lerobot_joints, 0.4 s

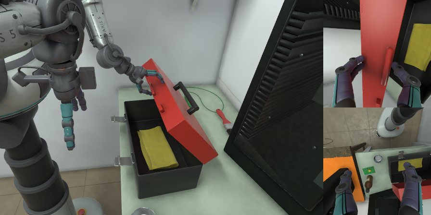R joints 161 62 50 127 -52 -95 -35, 220 -220 403, 0 0 -100, 0 100 0, 83, tips 0 -50 96, 8 49 97, -8 49 97. L joints 141 -5 29 118 -127 -42 143, 408 66 305, 79 6 -61, -61 -5 -79, 46, tips 0 30 96, 8 -27 97, -8 -27 97. Torso joints 355. Camera 300 -511 634, 18 80 -57, 98 -18 6
{"right_j1.pos": 161.5, "right_j2.pos": 62.2, "right_j3.pos": 49.9, "right_j4.pos": 126.7, "right_j5.pos": -51.9, "right_j6.pos": -94.9, "right_j7.pos": -35.1, "right_grip.pos": 100, "right_thumb_x.pos": 0.0, "right_thumb_y.pos": -49.9, "right_thumb_z.pos": 96.1, "right_index_x.pos": 7.6, "right_index_y.pos": 49.1, "right_index_z.pos": 96.8, "right_middle_x.pos": -7.6, "right_middle_y.pos": 49.1, "right_middle_z.pos": 96.8, "left_j1.pos": 141.2, "left_j2.pos": -5.3, "left_j3.pos": 29.1, "left_j4.pos": 117.7, "left_j5.pos": -127.1, "left_j6.pos": -42.1, "left_j7.pos": 143.0, "left_grip.pos": 55, "left_thumb_x.pos": 0.0, "left_thumb_y.pos": 30.0, "left_thumb_z.pos": 96.2, "left_index_x.pos": 7.6, "left_index_y.pos": -26.8, "left_index_z.pos": 97.4, "left_middle_x.pos": -7.6, "left_middle_y.pos": -26.9, "left_middle_z.pos": 97.4, "t1.pos": 355.3}

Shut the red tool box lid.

{"right_j1.pos": 161.5, "right_j2.pos": 62.2, "right_j3.pos": 49.9, "right_j4.pos": 126.7, "right_j5.pos": -51.9, "right_j6.pos": -94.9, "right_j7.pos": -35.2, "right_grip.pos": 100, "right_thumb_x.pos": 0.0, "right_thumb_y.pos": -49.8, "right_thumb_z.pos": 96.1, "right_index_x.pos": 7.6, "right_index_y.pos": 49.0, "right_index_z.pos": 96.9, "right_middle_x.pos": -7.6, "right_middle_y.pos": 49.0, "right_middle_z.pos": 96.9, "left_j1.pos": 138.7, "left_j2.pos": -5.8, "left_j3.pos": 30.2, "left_j4.pos": 121.7, "left_j5.pos": -131.9, "left_j6.pos": -48.7, "left_j7.pos": 149.1, "left_grip.pos": 95, "left_thumb_x.pos": 0.0, "left_thumb_y.pos": 49.9, "left_thumb_z.pos": 93.3, "left_index_x.pos": 7.6, "left_index_y.pos": -40.4, "left_index_z.pos": 96.3, "left_middle_x.pos": -7.6, "left_middle_y.pos": -40.3, "left_middle_z.pos": 96.7, "t1.pos": 355.3}
